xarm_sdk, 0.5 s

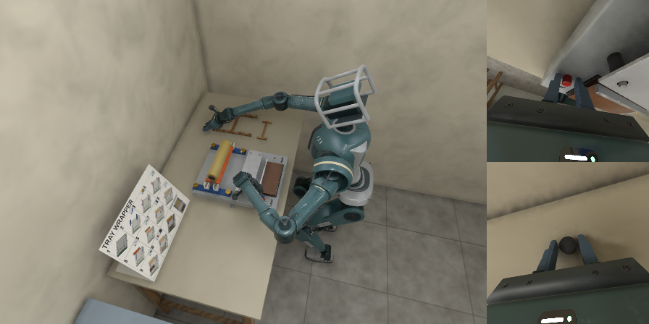R 792 -166 21, 76 0 -65, 0 -100 -1, 39. L 333 275 55, -41 -17 -89, 39 -92 0, 27. Base. Camera 154 1038 1334, 20 -59 -78, -96 -27 -5
right.set_servo_cartesian([792.5, -166.1, 20.5, -178.9, -49.4, -1.0])
right.set_gripper_position(301)
left.set_servo_cartesian([333.2, 275.2, 55.5, -180.0, 26.7, 22.7])
left.set_gripper_position(206)
base.move(0.0, 0.0, 0.0)

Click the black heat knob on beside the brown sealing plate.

right.set_servo_cartesian([792.5, -166.2, 16.5, -178.8, -49.4, -1.1])
right.set_gripper_position(169)
left.set_servo_cartesian([332.9, 276.0, 85.9, -180.2, 26.1, 22.6])
left.set_gripper_position(515)
base.move(-0.1, 0.1, 0.0)
